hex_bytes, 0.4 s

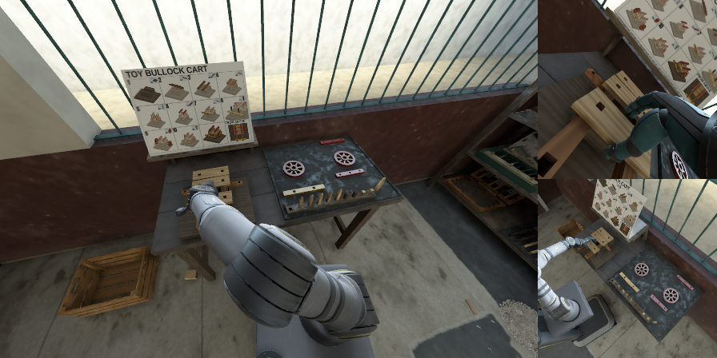R -215 562 384, -2 99 13, -23 -13 96, 63, tips 13 2 104, 18 77 105, 3 77 105. Base. Camera 1448, 0 76 65, 100 0 0

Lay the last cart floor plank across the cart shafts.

7DA8868017B280680136D800800800800800800800800800800800800
